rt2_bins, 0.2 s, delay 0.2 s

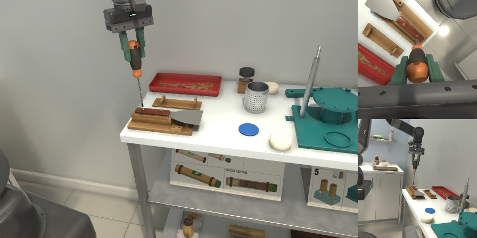R 523 -55 224, 0 0 -100, -83 56 0, 31. Base. Camera -61 -446 492, 74 34 -58, 39 -92 -5

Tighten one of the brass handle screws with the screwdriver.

0 127 128 128 128 128 218 205 128 128 128
